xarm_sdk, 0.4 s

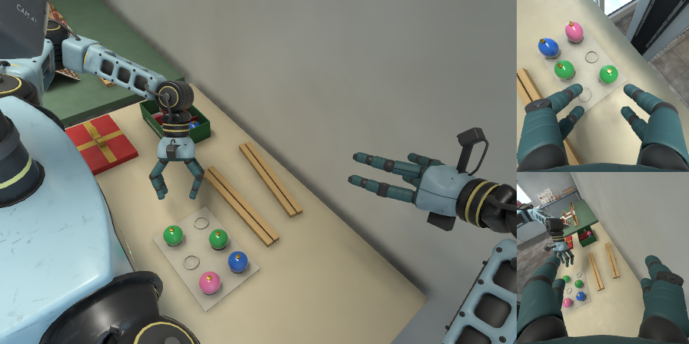R 520 -197 355, 14 88 -46, 91 -29 -30, 112, tips 19 -66 131, 19 66 131, -19 66 131, -19 -66 131. L 293 138 115, -33 -45 -83, -81 59 0, 55, tips 19 36 131, 19 -35 131, -19 -36 131, -19 35 131. Base. Camera 103 -323 743, 46 48 -75, 77 -63 7
right.set_servo_cartesian([520.4, -197.0, 355.3, -146.8, -57.0, 43.3])
right.set_gripper_position(850)
right.move_thumb(18.6, -65.9, 131.1)
right.move_index(18.6, 65.7, 131.2)
right.move_middle(-18.6, 65.7, 131.2)
right.move_ring(-18.6, -65.7, 131.2)
left.set_servo_cartesian([292.9, 138.1, 115.5, 179.9, -33.5, -125.9])
left.set_gripper_position(417)
left.move_thumb(18.6, 35.8, 131.3)
left.move_index(18.6, -35.1, 130.7)
left.move_middle(-18.6, -36.0, 131.3)
left.move_ring(-18.6, 35.5, 131.2)
base.move(0.0, 0.0, 0.0)

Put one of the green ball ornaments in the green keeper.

right.set_servo_cartesian([520.4, -197.4, 355.2, -146.8, -57.0, 43.3])
left.set_servo_cartesian([252.5, 104.3, 100.3, 180.2, -34.4, -131.9])
left.move_index(18.6, -35.5, 130.7)
left.move_middle(-18.6, -36.4, 131.3)
left.move_ring(-18.6, 34.8, 130.7)
base.move(-0.2, -0.1, 0.0)
